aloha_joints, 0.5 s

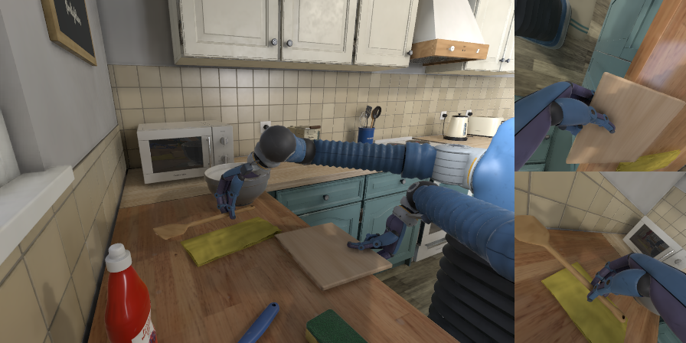R joints 97 48 -76 103 48 -111 106, 807 -330 112, 19 -1 -98, 48 -87 10, 9, tips 14 35 144, 22 58 142, 5 58 142, -11 56 138. L joints 102 7 -98 132 -130 94 105, 501 -185 10, 92 -33 -21, 18 -11 98, 15, tips 15 -28 145, 24 -59 143, 7 -58 143, -9 -36 58. Torso joints 273. Camera 961 269 416, -35 -89 -29, -93 37 -1
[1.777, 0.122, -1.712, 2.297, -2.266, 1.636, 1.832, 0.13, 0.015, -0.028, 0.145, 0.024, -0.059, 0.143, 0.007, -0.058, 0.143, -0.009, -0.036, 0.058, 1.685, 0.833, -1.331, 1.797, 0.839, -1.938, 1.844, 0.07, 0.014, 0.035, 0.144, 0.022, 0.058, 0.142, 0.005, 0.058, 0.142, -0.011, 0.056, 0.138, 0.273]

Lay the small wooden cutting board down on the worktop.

[1.767, 0.091, -1.694, 2.300, -2.235, 1.655, 1.858, 0.26, 0.015, -0.019, 0.145, 0.024, -0.066, 0.142, 0.007, -0.065, 0.142, -0.009, -0.034, 0.064, 1.840, 0.627, -1.673, 1.599, 1.004, -1.870, 2.005, 0.00, 0.014, 0.048, 0.143, 0.022, 0.051, 0.139, 0.006, 0.053, 0.140, -0.011, 0.054, 0.137, 0.273]
